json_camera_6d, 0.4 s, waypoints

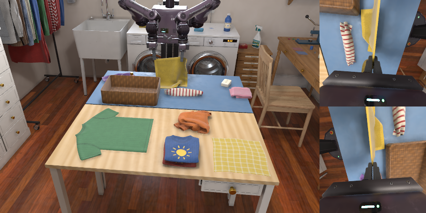R -37 -340 1866, 7 86 51, -10 51 -85, 2. L 154 -326 1852, 0 86 51, 10 -51 85, 3. Base. Camera 870, 0 -86 -51
{"right": {"position": [-0.037, -0.340, 1.866], "rotation": [0.993, -0.008, -0.119, -0.099, 0.512, -0.853], "gripper": 0.002}, "left": {"position": [0.154, -0.326, 1.852], "rotation": [-0.995, -0.050, 0.085, 0.099, -0.509, 0.855], "gripper": 0.003}, "base": [0.000, 0.000, 0.000]}

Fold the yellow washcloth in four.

{"right": {"position": [-0.035, -0.342, 1.909], "rotation": [0.993, -0.006, -0.118, -0.098, 0.514, -0.852], "gripper": 0.004}, "left": {"position": [0.158, -0.326, 1.895], "rotation": [-0.995, -0.052, 0.086, 0.100, -0.512, 0.853], "gripper": 0.004}, "base": [0.000, 0.000, 0.000]}
